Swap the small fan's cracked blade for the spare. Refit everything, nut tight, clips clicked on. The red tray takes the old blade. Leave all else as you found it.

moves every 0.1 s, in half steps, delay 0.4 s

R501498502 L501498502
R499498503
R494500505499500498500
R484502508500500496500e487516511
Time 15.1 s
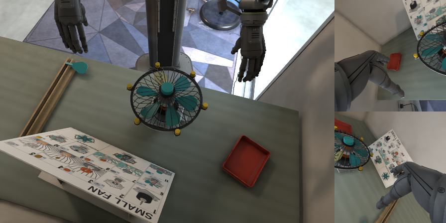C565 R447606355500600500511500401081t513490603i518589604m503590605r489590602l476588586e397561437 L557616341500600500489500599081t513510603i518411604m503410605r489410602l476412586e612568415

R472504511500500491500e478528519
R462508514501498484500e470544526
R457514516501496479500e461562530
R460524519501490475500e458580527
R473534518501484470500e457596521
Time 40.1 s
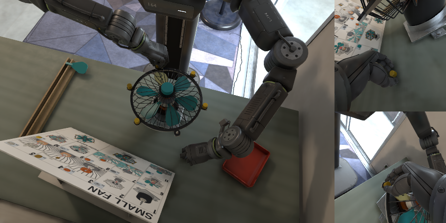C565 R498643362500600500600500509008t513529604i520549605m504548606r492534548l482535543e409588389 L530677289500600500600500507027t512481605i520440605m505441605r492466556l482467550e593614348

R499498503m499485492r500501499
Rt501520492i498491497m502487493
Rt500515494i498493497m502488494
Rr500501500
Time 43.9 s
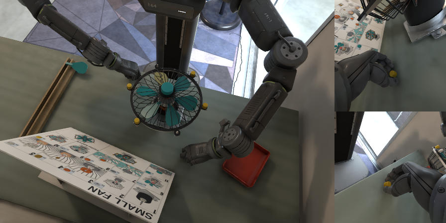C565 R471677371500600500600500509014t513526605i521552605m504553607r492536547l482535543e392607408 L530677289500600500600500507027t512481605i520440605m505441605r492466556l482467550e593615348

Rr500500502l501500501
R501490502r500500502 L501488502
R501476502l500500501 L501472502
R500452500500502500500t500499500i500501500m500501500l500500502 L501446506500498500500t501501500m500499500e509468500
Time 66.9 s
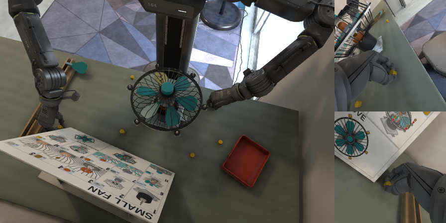C565 R409677314500600500458500409009t514528605i520550605m505549606r491536547l482535543e396601401 L556677340500600500600500497009t513473604i521451606m505451606r491464547l482465543e630606383

Rl500499503 Lt500507500i499491500m500492500
Ri500505500r500498506l500498505 Lt500505500i499494500r500502506l501502505
Rr500500503 Lm501498500r500500503l500500503
Rr500501503l500500503 Lr500500503
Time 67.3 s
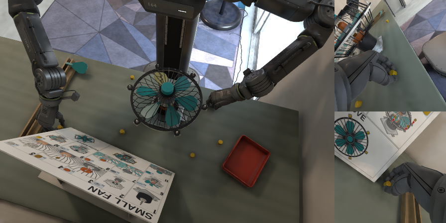C565 R409677314500600500458500409014t514526605i520553605m505553606r491536547l482535543e396601401 L556677340500600500600500497014t513475604i521448606m505448606r491464547l482465543e630606383

Rr500500502l501500501 Lr500500502l500500501
R501490502r500500502l501500501 L499492503
R501472502l500500501 L499480503r500500502
R501446502t500496500i500504500m501504500r500500501l500500501 L499464503l501500501
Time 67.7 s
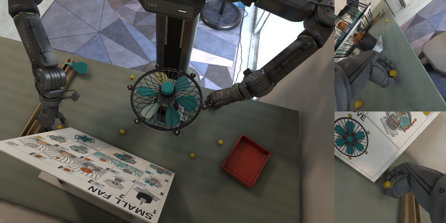C565 R409677314500600500458500409028t513520605i520560605m505560606r491535552l482533548e396601401 L556677340500600500600500497027t513481604i520441605m505441605r491465552l482466548e630606383

R504418503t500490500i500510500m501509500r500499501l500500501e495460513 L501450502r500500501
R506394504500498500500t500487500i500512500m501512500e495448518 L500446500498500501500r500501501
R506376504e498440519 L501452502
R509366505500496500500m500505499 L501466502l500501501
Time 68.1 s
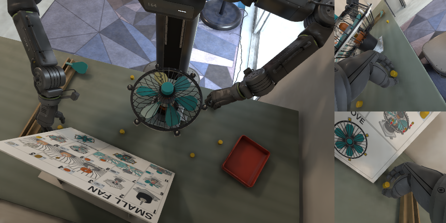C565 R409673314500600500458500409029t513519605i520560605m505561606r491535554l482533549e395599402 L556675340500600500600500497027t513481604i520441605m506441605r491465554l482467549e631606384

R509360505 L499480503
R513362505502494499500
R523366507502492499500
R549390510500484500500e510456506
